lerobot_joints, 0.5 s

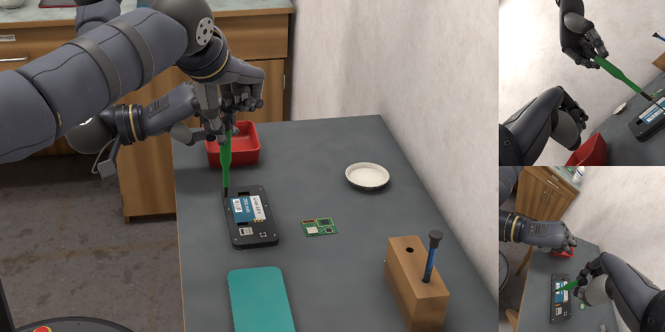R joints 31 44 -58 116 54 -57 -16, 422 -91 1026, 9 -3 -99, 32 95 0, 2, tips 19 35 124, 19 59 126, 6 45 63, -10 43 56, -22 42 50. L joints 15 11 -89 78 -79 -96 103, 415 21 962, 84 25 -49, -51 3 -86, 0, tips 21 -44 80, 18 -48 125, 6 -43 74, -10 -40 67, -22 -39 60. Torso joints 920. Base. Camera 509 -868 1489, -6 83 -56, 100 7 -1
{"right_j1.pos": 31.4, "right_j2.pos": 44.4, "right_j3.pos": -57.6, "right_j4.pos": 115.9, "right_j5.pos": 53.6, "right_j6.pos": -56.6, "right_j7.pos": -16.2, "right_grip.pos": 3, "right_thumb_x.pos": 18.8, "right_thumb_y.pos": 34.6, "right_thumb_z.pos": 124.2, "right_index_x.pos": 19.1, "right_index_y.pos": 59.2, "right_index_z.pos": 125.6, "right_middle_x.pos": 6.4, "right_middle_y.pos": 45.0, "right_middle_z.pos": 62.9, "right_ring_x.pos": -10.3, "right_ring_y.pos": 43.0, "right_ring_z.pos": 55.9, "right_little_x.pos": -22.1, "right_little_y.pos": 42.1, "right_little_z.pos": 50.4, "left_j1.pos": 14.7, "left_j2.pos": 11.0, "left_j3.pos": -88.8, "left_j4.pos": 78.0, "left_j5.pos": -79.4, "left_j6.pos": -95.5, "left_j7.pos": 102.8, "left_grip.pos": 0, "left_thumb_x.pos": 20.9, "left_thumb_y.pos": -44.3, "left_thumb_z.pos": 80.4, "left_index_x.pos": 17.6, "left_index_y.pos": -47.9, "left_index_z.pos": 124.6, "left_middle_x.pos": 6.0, "left_middle_y.pos": -43.4, "left_middle_z.pos": 74.3, "left_ring_x.pos": -10.1, "left_ring_y.pos": -39.8, "left_ring_z.pos": 66.6, "left_little_x.pos": -22.3, "left_little_y.pos": -38.7, "left_little_z.pos": 59.9, "t1.pos": 920.4, "forward.pos": 0.0, "left.pos": 0.0, "turn_left.pos": 0.0}

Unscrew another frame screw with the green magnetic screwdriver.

{"right_j1.pos": 12.9, "right_j2.pos": 23.9, "right_j3.pos": -46.9, "right_j4.pos": 122.8, "right_j5.pos": -2.9, "right_j6.pos": -89.7, "right_j7.pos": 41.3, "right_grip.pos": 0, "right_thumb_x.pos": 21.7, "right_thumb_y.pos": 53.7, "right_thumb_z.pos": 117.3, "right_index_x.pos": 19.6, "right_index_y.pos": 40.2, "right_index_z.pos": 118.0, "right_middle_x.pos": 6.3, "right_middle_y.pos": 45.1, "right_middle_z.pos": 63.0, "right_ring_x.pos": -10.6, "right_ring_y.pos": 42.4, "right_ring_z.pos": 55.6, "right_little_x.pos": -21.7, "right_little_y.pos": 42.2, "right_little_z.pos": 50.4, "left_j1.pos": 14.7, "left_j2.pos": 11.0, "left_j3.pos": -88.8, "left_j4.pos": 77.8, "left_j5.pos": -79.4, "left_j6.pos": -95.5, "left_j7.pos": 103.0, "left_grip.pos": 0, "left_thumb_x.pos": 21.0, "left_thumb_y.pos": -44.0, "left_thumb_z.pos": 79.8, "left_index_x.pos": 17.2, "left_index_y.pos": -47.6, "left_index_z.pos": 124.3, "left_middle_x.pos": 6.0, "left_middle_y.pos": -43.2, "left_middle_z.pos": 74.8, "left_ring_x.pos": -10.1, "left_ring_y.pos": -39.9, "left_ring_z.pos": 66.5, "left_little_x.pos": -22.1, "left_little_y.pos": -38.9, "left_little_z.pos": 60.0, "t1.pos": 921.4, "forward.pos": 0.2, "left.pos": 0.0, "turn_left.pos": 0.0}
